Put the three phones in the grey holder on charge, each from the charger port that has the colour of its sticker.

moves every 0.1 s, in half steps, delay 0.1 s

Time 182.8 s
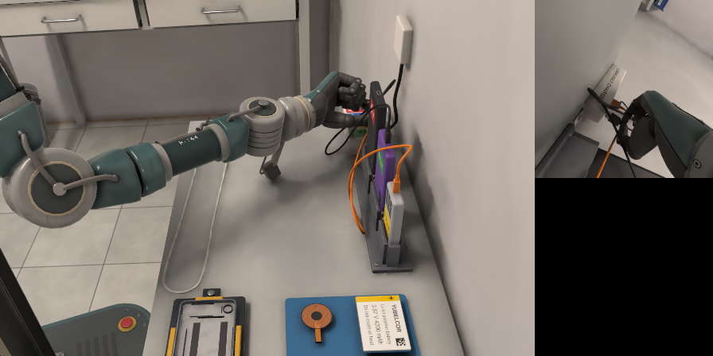C539 R536630449598517492509497600000t517538607i519551608m506545563r489543556l478542551e421606383

hold
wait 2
R499500502
R501500502
R501502502
R499504502
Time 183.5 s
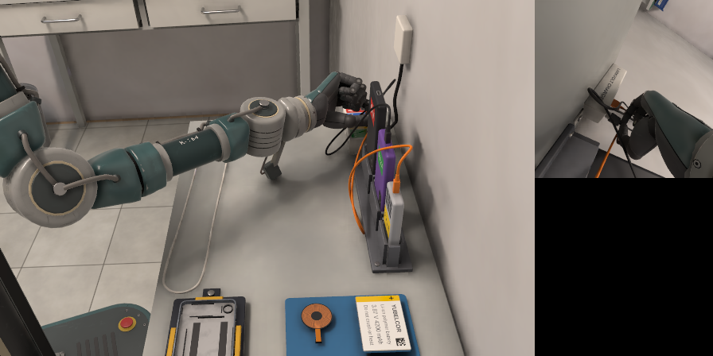C539 R537630450598517492509497600000t517538607i519551608m506545563r489543556l478542551e421606384

R498506501499500502500
R498508501499500504500t502511494i503490493
R498508501500500506500t502513493i503488492
R496510501500500506500t502514491i503486490
Rt503516490i504485489
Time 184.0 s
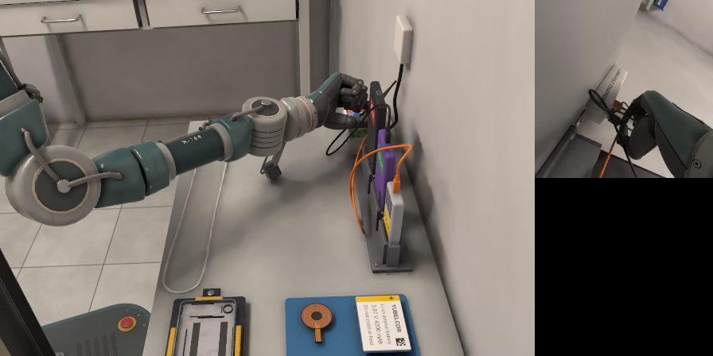C539 R537631450598520492509497600000t517538607i519551609m506545563r489543556l478542551e423605382

Rt503518489i504483487
R496508501498500501500t503518488i504483486
hold
Rt503518488
hold
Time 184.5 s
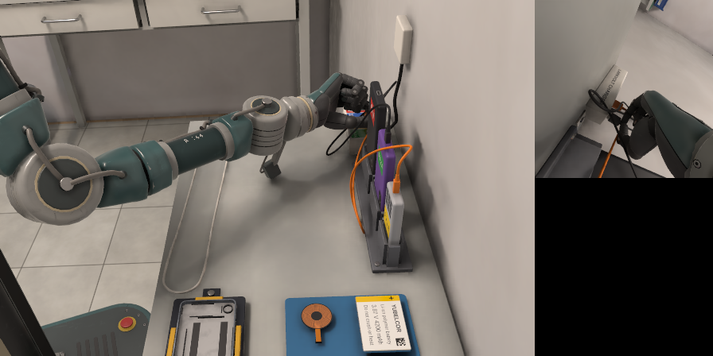C539 R537632450598520492509497600000t517538607i519551609m506545563r489543556l478542551e424604381

hold
R491508502499500504500
R489508501
R489510501498500506500
R489512503498500506500
R489514503498500506500
